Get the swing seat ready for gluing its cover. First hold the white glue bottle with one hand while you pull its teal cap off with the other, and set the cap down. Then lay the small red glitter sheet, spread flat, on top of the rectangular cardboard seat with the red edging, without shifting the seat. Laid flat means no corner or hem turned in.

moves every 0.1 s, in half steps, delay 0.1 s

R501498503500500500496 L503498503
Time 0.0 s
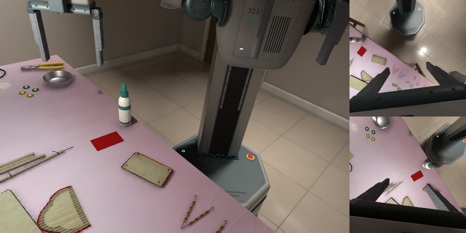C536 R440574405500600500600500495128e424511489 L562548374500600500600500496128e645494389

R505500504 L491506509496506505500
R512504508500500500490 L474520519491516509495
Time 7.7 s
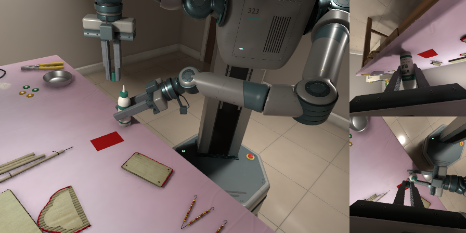C536 R459592420501600500600499496015e423516496 L462624422414550496505500400038e598582392

R377576486500482504500 L549472504500500500539
R415616490500470504500 L582452504
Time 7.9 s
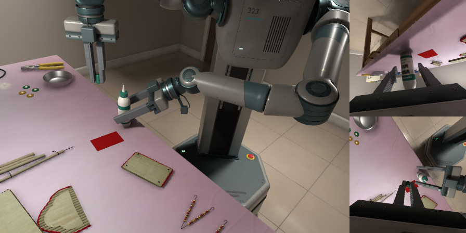C536 R448596419502600500600498498015e423516499 L464624422414550496505500400081e599582391

R453644497500462504500 L606436504499500502503
R482652501499460502500 L624428501
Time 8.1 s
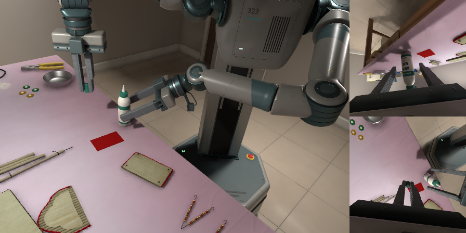C536 R441605418501600500600499506015e423518499 L470620422414550495505500400084e603581389

R497644503499462502500 L633424501
R501616503497470501500 L637422493500500500500
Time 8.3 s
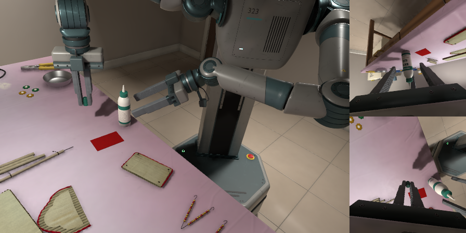C536 R440617417500600500599500517015e421522497 L480614422413550495505500400084e610578385

R503588503499478502500 L636422489
R504560502499486502500 L636422480
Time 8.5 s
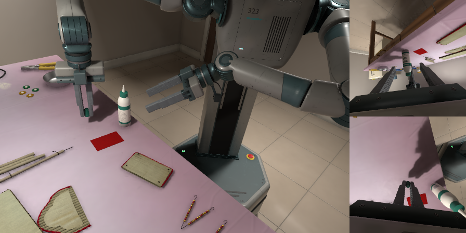C536 R440627418500600500597500525015e420526495 L490609421413550495505500400084e619575382

R504542502 L630428479
R504524502 L596448482
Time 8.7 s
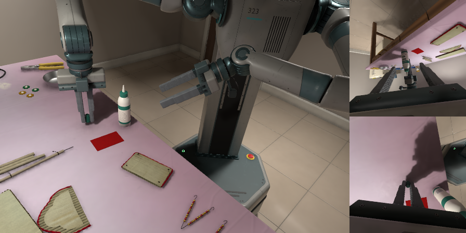C536 R440631418500600500596500529015e420529493 L501603420413550495506500400084e628570379

hold
hold
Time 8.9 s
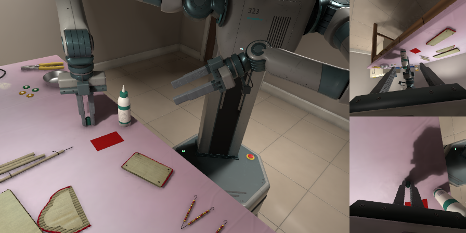C536 R440633418500600500596500530015e419531493 L508598418413550495506500400084e637565377

R499500502
L504496502
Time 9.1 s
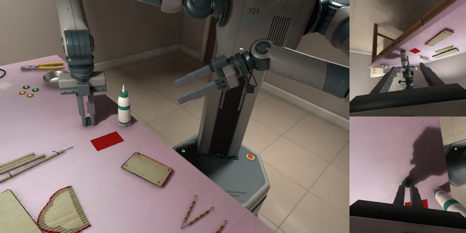C536 R440634418500600500596500530015e419531492 L510598418413550495505500400084e640564376

hold
R504498502500500500519 L508494501
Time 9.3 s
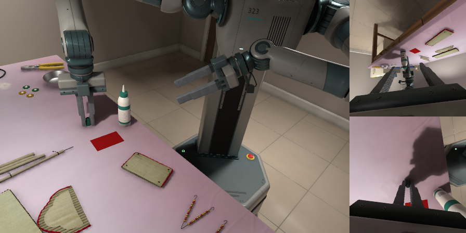C536 R440634418500600500596500530015e419531492 L510598418413550495505500400084e640564376

L529484493
R502494501500500500515 L554470487
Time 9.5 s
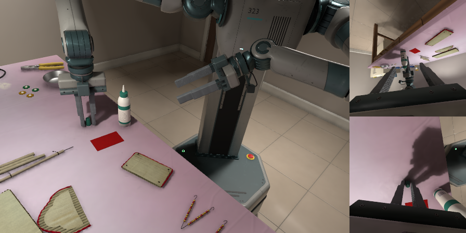C536 R440634418500600500596500530034e419531492 L510597418413550495505500400084e640563376

R502470501 L564466485
R504440500500498500508 L556468488
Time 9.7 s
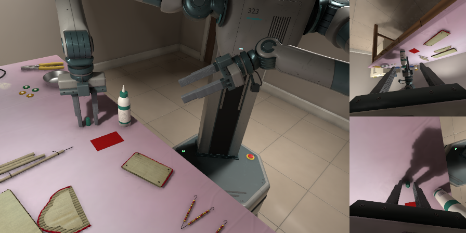C536 R440634418500600500595500530037e419531492 L514595416413550495505500400084e644562376

R515414491500494500500 L536480494
R529404476500486500511
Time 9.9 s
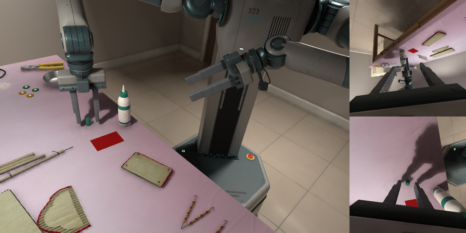C536 R440629417500600500595500530045e420529493 L519593415413550495505500400084e649559375

R552422453500474500500
R571446433500464500500 L504498502
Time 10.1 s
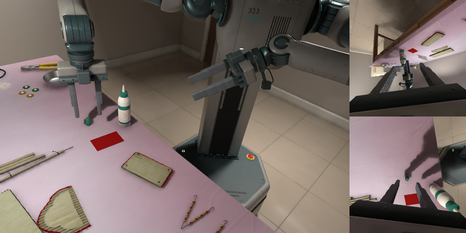C536 R442622415500600500594500534056e420528494 L520592415413550495505500400084e651558375

R583470423500458500508
R586486420500456500500
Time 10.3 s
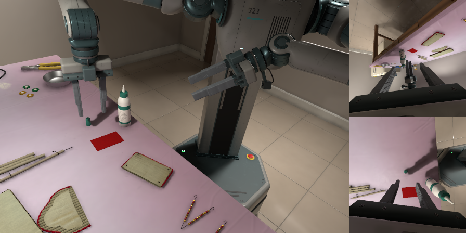C536 R448618410500600500590500543065e419534490 L520592415413550495505500400084e652557375

R571504433500462500500
R551522455
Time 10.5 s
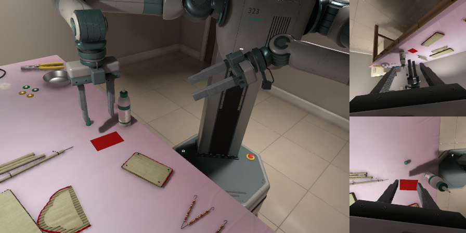C536 R454617404500600500585500553064e418549483 L520592415413550495505500400084e652557375

R528530477
hold
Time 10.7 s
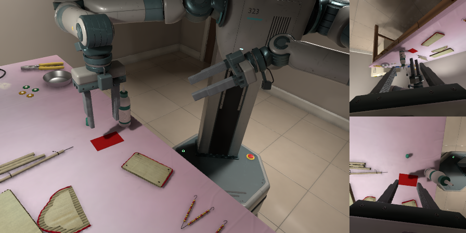C536 R458618400500600500581500559064e419561476 L520592415413550495505500400084e652557375

hold
L501498503
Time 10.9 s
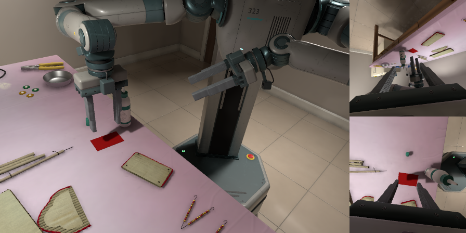C536 R459621399500600500580500560064e420564474 L520592415413550495505500400084e652557375

R502500501
hold
hold
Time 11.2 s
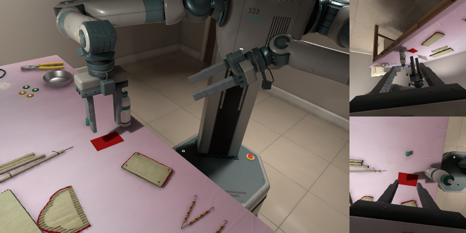C536 R459621399500600500580500560064e420565474 L520592415413550495505500400084e652557375

R502522501
R502544501
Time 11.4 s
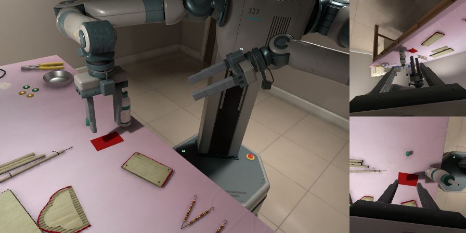C536 R459621399500600500580500560064e420565474 L520592415413550495505500400084e652557375

R502560501500498500500
R504560502
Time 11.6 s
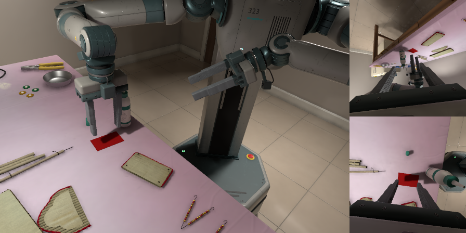C536 R459625399500600500580500560064e420565474 L520592415413550495505500400084e651557375

R503548503497498501500
R504536502
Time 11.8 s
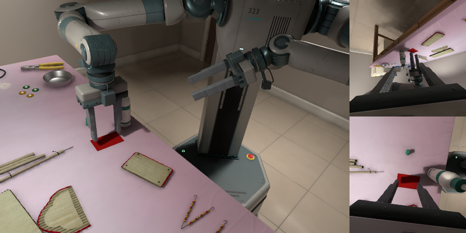C536 R459630399500600500580500560064e420567475 L520592415413550495505500400084e651557375

R502526501
R502522501
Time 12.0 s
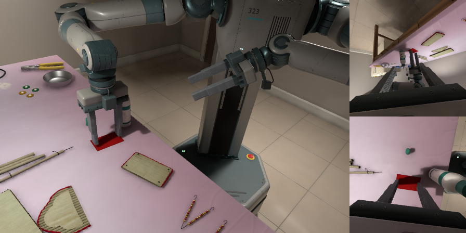C536 R459633399500600499580501560064e420567475 L520592415413550495505500400084e651557375

R501516503500500500500
hold
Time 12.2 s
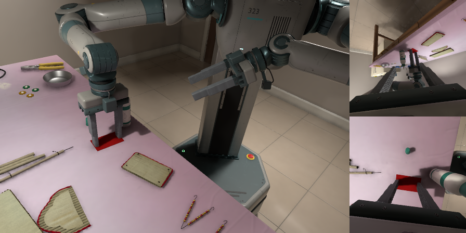C536 R459635399500600499580501561064e421568475 L520592415413550495505500400084e651557375

hold
hold
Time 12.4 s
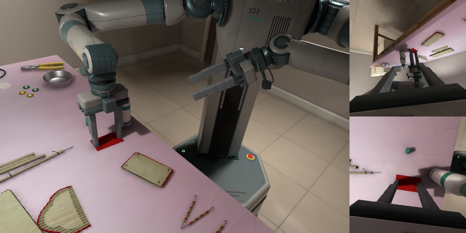C536 R459635399500600499580500560064e421568475 L520592415413550495505500400084e651557375

R501504503500500500497
R501504503499500502492
hold
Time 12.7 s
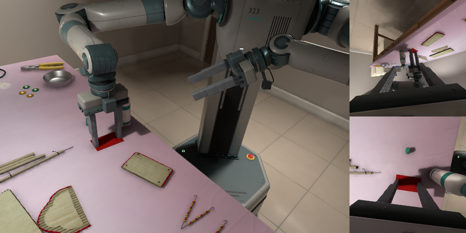C536 R459635399500600500580500560063e421568475 L520592415413550495505500400084e651557375

R501504503499498502493
L502498501
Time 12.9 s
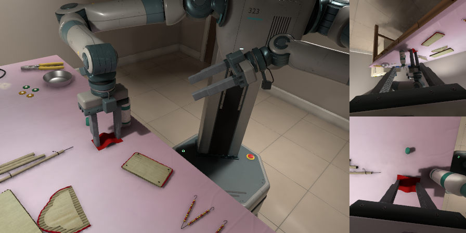C536 R459635399500600499580500560057e421568475 L520592415413550495505500400084e651557375

R502504501500498500490
hold
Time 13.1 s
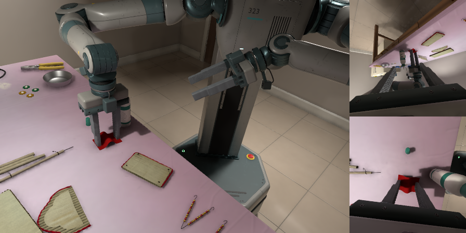C536 R459635399500600499579501561050e421568475 L520592415413550495505500400084e651557375

R501504503500500500490
hold
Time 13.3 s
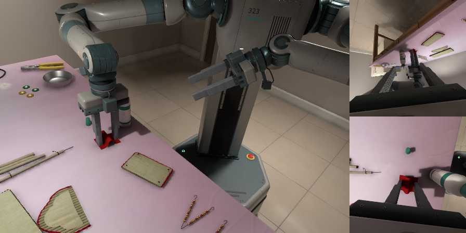C536 R459635399500600499579501561041e421568475 L520592415413550495505500400084e652557375

R501504503500500500490
hold
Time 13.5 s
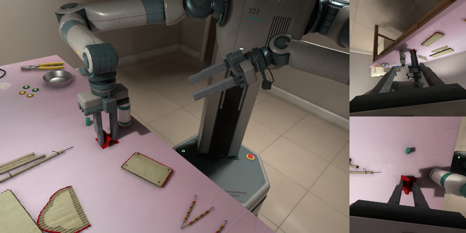C536 R459635399500600499579501561031e421568475 L520592415413550495505500400084e652557375

R501502503502498501497
R501478503
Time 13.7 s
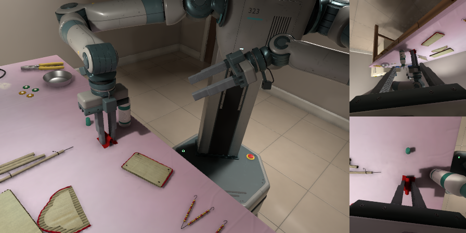C536 R459635399500600499579501561022e421568476 L520592415413550495505500400084e652557375

R502452501500500500500
R510430493500506500500
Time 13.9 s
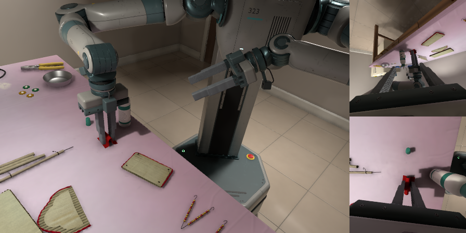C536 R459634399500600500579500561019e421568475 L520592415413550495505500400084e652557375

R524424486500516500500
R543438469500538500500e519542438
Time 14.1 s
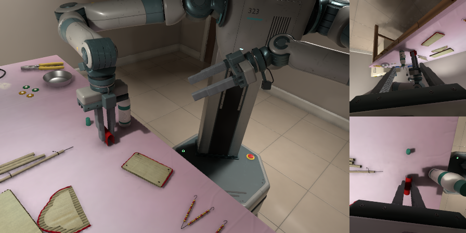C536 R459630399500600500579500561019e420567475 L520592415413550495505500400084e652557375

R560458454500560500500e524540417
R574476441500576500500e530534399
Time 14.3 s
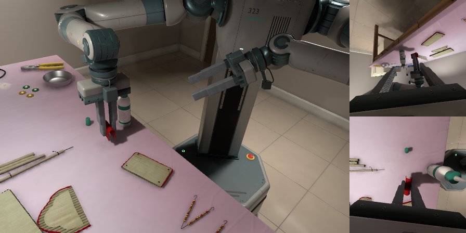C536 R461624397500600499583500555019e421569471 L520592415413550495505500400084e652557375

R582486434500584500500e534520390
R588490432500586500500e536506389
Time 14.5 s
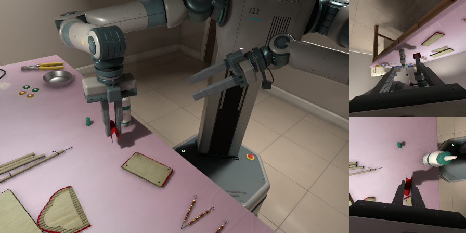C536 R467622393500600500592500538019e423572464 L520592415413550495505500400084e652557375

R588492430500588500500e538496390
R588492430498588499500e540490395
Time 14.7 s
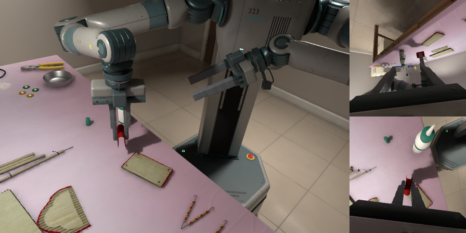C536 R473621387500600500599500516019e426573455 L520592415413550495505500400084e652557375

R588494432498586499500e542490401
R577496440498578499500e542488411
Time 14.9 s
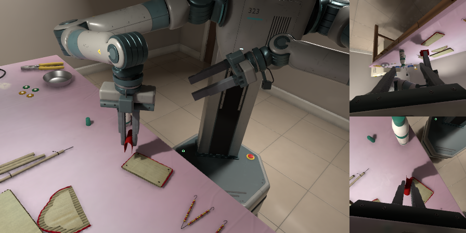C536 R480621382500600500600500492019e429573447 L520592415413550495505500400084e651557375

R564502450498566499500e536490429
R543514467500546500500
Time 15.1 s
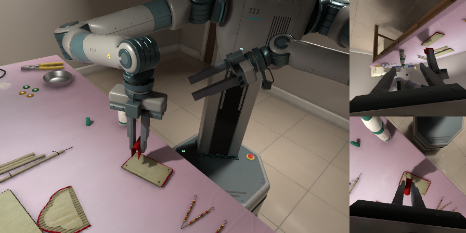C536 R487621376500600500595500470019e433572439 L520592415413550495505500400084e651557375

R526526481
R514526493
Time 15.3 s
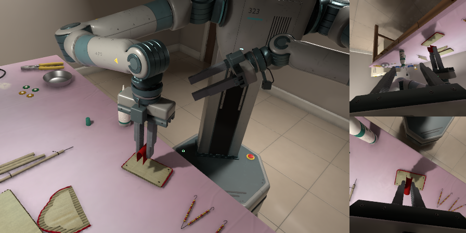C536 R491621373500600500590500455019e435571434 L520592415413550495505500400084e651557375

R505516498498504499500
hold
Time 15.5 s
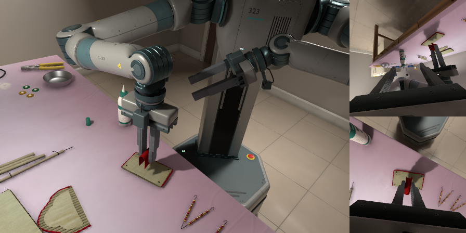C536 R492624372500600500588500452019e436572433 L520592415413550495505500400084e651557375

hold
hold
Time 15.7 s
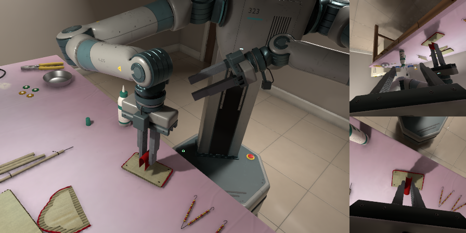C536 R492625371500600500587500451019e436573433 L520592415413550495505500400084e651557375

R502510501
R502522501
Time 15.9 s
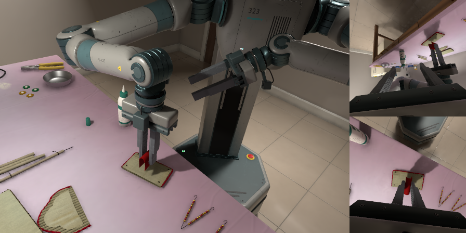C536 R492625371500600500587500451019e436573434 L520592415413550495505500400084e651557375

R502530501
R504530502
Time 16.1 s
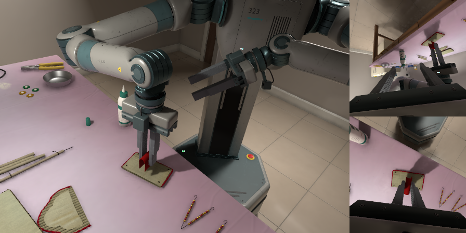C536 R492626371500600500587500451019e436573434 L520592415413550495505500400084e651557375

R504528502
R504526502499500502511
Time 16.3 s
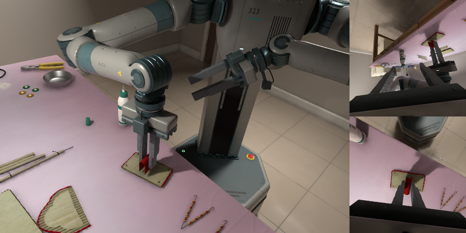C536 R492629371500600500587500451019e436574434 L520592415413550495505500400084e651557375

R502518501
R502510501500500500525
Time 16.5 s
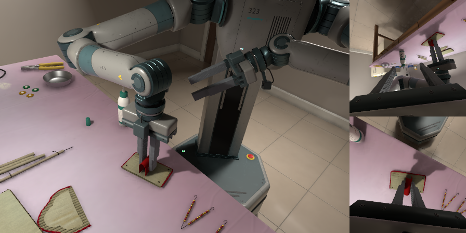C536 R492631371500600500587500451023e436575434 L520592415413550495505500400084e651557375

R502502501500500500500
R501498503500500500518
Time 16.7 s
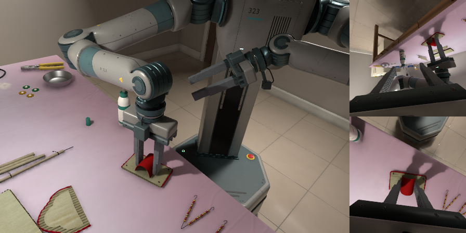C536 R492633371500600500587500451048e436576434 L520592415413550495505500400084e651557375

R501498503
R501498503500500500514
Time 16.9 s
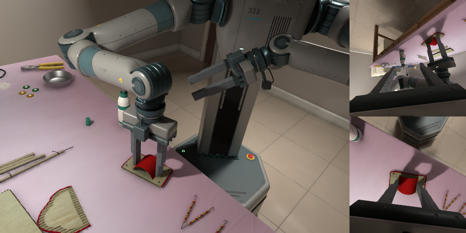C536 R492633371500600500587500451067e436576434 L520592415413550495505500400084e651557375

hold
R502498501500498500513
